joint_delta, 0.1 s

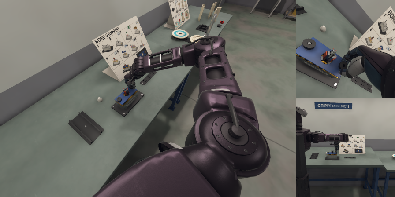R joints 84 58 -108 102 57 -45 48, 516 -226 102, -11 -2 -99, 97 22 -11, 20, tips 13 22 104, 20 54 105, 5 54 105, -8 34 53, -18 33 48. Torso joints 759. Base. Camera 108 -46 618, 45 -33 -83, -60 -80 0

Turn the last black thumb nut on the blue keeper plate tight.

R462466550530388314838485t502516496i498492498m500491497r500500499l501500498 B500500500
